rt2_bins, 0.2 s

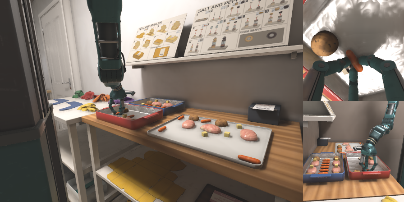R 229 546 26, -2 17 -99, -71 -69 -10, 18, tips 0 -15 152, 18 10 152, -14 8 151. Base. Camera -15 -389 270, 45 87 -19, 88 -46 -5

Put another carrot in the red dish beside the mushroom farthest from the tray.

0 128 128 128 128 128 128 221 128 125 129 132 131 130 126 128 128 128 128 128
